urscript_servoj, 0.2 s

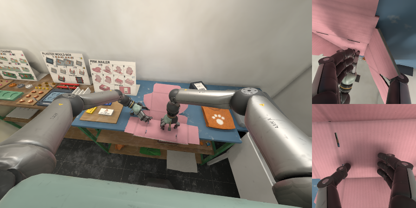R joints 81 13 -109 80 -67 -5 69, 524 -48 840, 0 1 -100, 3 100 1, 66, tips 0 -43 145, 23 41 146, 0 41 146, -23 41 146. L joints 70 30 -109 54 -30 57 -47, 588 105 868, -16 -84 -52, 98 -8 -17, 54, tips 0 37 145, 23 -34 147, 0 -34 146, -23 -34 147. Torso joints 814. Base. Head 6 49. Camera 132 10 1538, 65 7 -76, 10 -99 0
servoj([1.4062, 0.2276, -1.9058, 1.3966, -1.1685, -0.0952, 1.2045]) # right
rq_move(122) # right
set_thumb([0.000, -0.043, 0.145]) # right
set_index([0.023, 0.041, 0.146]) # right
set_middle([0.000, 0.041, 0.146]) # right
set_ring([-0.023, 0.041, 0.146]) # right
servoj([1.2278, 0.5303, -1.9002, 0.9401, -0.5293, 0.9921, -0.8214]) # left
rq_move(147) # left
set_thumb([0.000, 0.037, 0.145]) # left
set_index([0.023, -0.034, 0.147]) # left
set_middle([0.000, -0.034, 0.146]) # left
set_ring([-0.023, -0.034, 0.147]) # left
set_torso([0.814])
set_base([0.000, 0.000, 0.0000])
set_head([0.1045, 0.8542])

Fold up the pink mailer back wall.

servoj([1.3933, 0.2288, -1.9158, 1.3881, -1.1526, -0.1016, 1.1900]) # right
rq_move(119) # right
set_thumb([0.000, -0.045, 0.145]) # right
set_index([0.023, 0.044, 0.147]) # right
set_middle([0.000, 0.041, 0.147]) # right
servoj([1.1712, 0.6867, -1.7994, 1.2102, -0.4358, 0.7344, -0.9300]) # left
rq_move(149) # left
set_thumb([0.000, 0.036, 0.145]) # left
set_middle([0.000, -0.035, 0.147]) # left
set_ring([-0.023, -0.035, 0.147]) # left
set_base([0.000, 0.000, 0.0003])
set_head([0.1070, 0.8541])
